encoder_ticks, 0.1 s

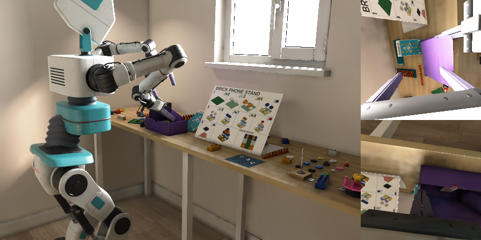R joints 110 17 -129 128 -147 79 129, 502 -81 93, 81 1 -59, 0 100 1, 2. L joints 110 18 -92 92 85 -87 -14, 541 36 234, 42 1 -91, -91 -3 -42, 128. Torso joints 275. Base. Camera -599 -1511 480, 62 76 -21, 78 -63 1
3296,2240,579,3500,375,2948,3517,2,3298,2251,1007,3091,3017,1053,1886,128,275,0,0,2048

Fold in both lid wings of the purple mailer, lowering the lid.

3294,2241,578,3500,371,2948,3520,4,3287,2225,1000,3102,3004,1061,1906,128,276,0,0,2048
